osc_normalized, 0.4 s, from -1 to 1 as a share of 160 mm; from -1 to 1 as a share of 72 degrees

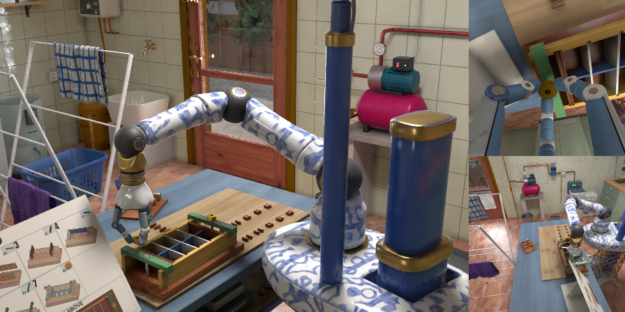R 338 419 135, -1 2 -100, -56 -83 -1, 20, tips 0 -18 146, 17 9 146, -15 9 145. Base. Camera -812 1000 785, 75 -58 -33, -62 -78 -2

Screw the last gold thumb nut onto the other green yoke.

[-0.128, -0.033, -0.038, -0.006, -0.002, 0.331, 0.93, 0.000, 0.000, 0.000, 0.000, 0.000, 0.000, 0.000, 0.000, 0.000, 0.000, 0.000, 0.000]
